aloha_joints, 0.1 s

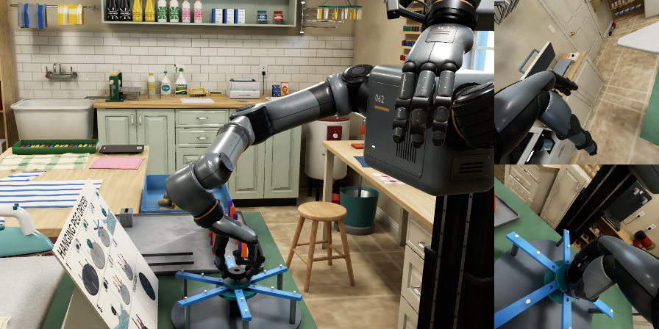R joints 66 29 -69 82 107 -99 -110, 474 -20 103, 0 2 -100, -100 10 0, 33, tips 16 22 124, 26 72 125, 6 70 125, -13 40 67. L joints 69 147 -38 144 108 -79 71, 362 398 481, -1 0 -100, -73 -69 0, 96, tips 17 13 122, 29 -106 123, 6 -107 125, -18 -107 121. Torso joints 803. Base. Camera 808 1005 605, -32 -92 -24, -95 32 2
[1.205, 2.559, -0.658, 2.513, 1.886, -1.375, 1.246, 1.00, 0.017, 0.013, 0.122, 0.029, -0.106, 0.123, 0.006, -0.107, 0.125, -0.018, -0.107, 0.121, 1.154, 0.509, -1.196, 1.424, 1.865, -1.720, -1.929, 0.34, 0.016, 0.022, 0.124, 0.026, 0.072, 0.125, 0.006, 0.070, 0.125, -0.013, 0.040, 0.067, 0.803, 0.000, 0.000, 0.000]

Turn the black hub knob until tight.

[1.205, 2.557, -0.652, 2.515, 1.888, -1.379, 1.250, 1.00, 0.017, 0.013, 0.122, 0.029, -0.106, 0.123, 0.006, -0.107, 0.125, -0.018, -0.107, 0.121, 1.073, 0.617, -1.130, 1.529, 1.877, -1.546, -1.641, 0.17, 0.017, 0.030, 0.122, 0.025, 0.067, 0.124, 0.006, 0.066, 0.124, -0.013, 0.040, 0.065, 0.803, 0.000, 0.000, 0.000]
